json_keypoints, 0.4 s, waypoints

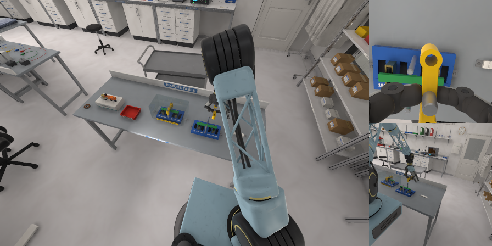R 714 218 193, 1 -5 -100, 8 -100 5, 12, tips 0 -20 158, 30 99 175, 0 14 160, -30 99 175. Base. Camera 10 227 963, 56 18 -81, 31 -95 0
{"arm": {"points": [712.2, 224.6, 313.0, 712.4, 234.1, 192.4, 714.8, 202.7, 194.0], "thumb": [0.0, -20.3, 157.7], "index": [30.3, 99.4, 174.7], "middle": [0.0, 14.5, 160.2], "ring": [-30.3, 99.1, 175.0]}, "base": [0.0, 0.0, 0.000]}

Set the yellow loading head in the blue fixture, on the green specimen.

{"arm": {"points": [665.0, 256.1, 295.3, 664.9, 258.3, 174.9, 665.2, 238.4, 176.2], "thumb": [0.0, -8.0, 151.3], "index": [30.3, 99.0, 175.0], "middle": [0.0, -5.7, 148.3], "ring": [-30.3, 98.9, 175.1]}, "base": [0.3, 0.0, 0.000]}
